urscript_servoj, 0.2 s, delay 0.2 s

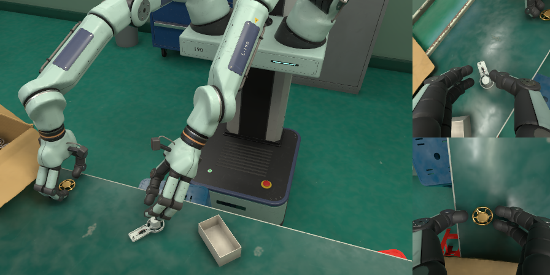R joints 3 78 -27 34 -14 76 -31, 803 -343 5, 4 -1 -100, 100 -4 4, 49, tips 0 -36 159, 15 35 161, -15 35 161. L joints -28 72 -27 69 59 20 -8, 844 -61 78, 53 -36 -77, -75 -62 -23, 33, tips 0 29 177, 15 -27 178, -15 -27 178. Torso joints 497. Camera 1340 233 772, -72 -24 -65, -32 95 0
servoj([0.0578, 1.3605, -0.4701, 0.5874, -0.2494, 1.3305, -0.5347]) # right
rq_move(173) # right
set_thumb([0.000, -0.036, 0.159]) # right
set_index([0.015, 0.035, 0.161]) # right
set_middle([-0.015, 0.035, 0.161]) # right
servoj([-0.4836, 1.2484, -0.4671, 1.2104, 1.0297, 0.3536, -0.1471]) # left
rq_move(200) # left
set_thumb([0.000, 0.029, 0.177]) # left
set_index([0.015, -0.027, 0.178]) # left
set_middle([-0.015, -0.027, 0.178]) # left
set_torso([0.497])

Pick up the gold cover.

servoj([0.0590, 1.3643, -0.4705, 0.5796, -0.2506, 1.3350, -0.5356]) # right
rq_move(193) # right
set_thumb([0.000, -0.030, 0.158]) # right
set_index([0.015, 0.028, 0.160]) # right
set_middle([-0.015, 0.027, 0.160]) # right
rq_move(199) # left
set_thumb([0.000, 0.029, 0.176]) # left
